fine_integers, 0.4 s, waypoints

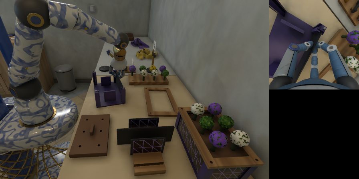R 456 200 879, -8 40 -91, 98 20 0, 0, tips 0 -11 146, 5 5 145, -5 5 145. Base. Camera 469 -571 1269, 10 84 -54, 99 -9 4
45646,19960,87891,-17687,-21665,-3787,28,0,-1062,14568,488,495,14492,-477,490,14483,0,0,0

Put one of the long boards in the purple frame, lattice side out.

45676,20037,87756,-17712,-21682,-3781,0,0,-1108,14609,492,513,14498,-480,508,14489,20,5,-6
